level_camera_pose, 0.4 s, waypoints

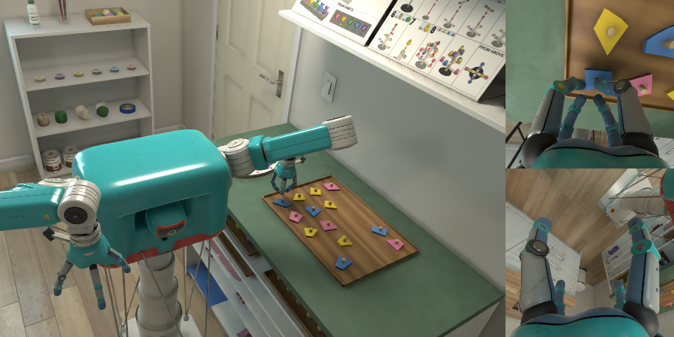R -278 772 649, 0 100 0, 87 0 49, 126, tips 0 -73 123, 72 0 123, 0 72 123, -72 0 123. L 207 1028 1359, -1 100 1, 100 1 -8, 21, tips 0 17 123, 17 0 123, 0 -17 123, -17 0 123. Base. Camera 1094, 5 57 82, 100 -9 0
R430693412500600500587500549126t500500500i500500500m500500500r500500500 L552757590499600501600501492021t500500500i500500500m500500500r500500500 B500500500

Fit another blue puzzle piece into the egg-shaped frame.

R430693413 L553761586499600501599501490021r501500500
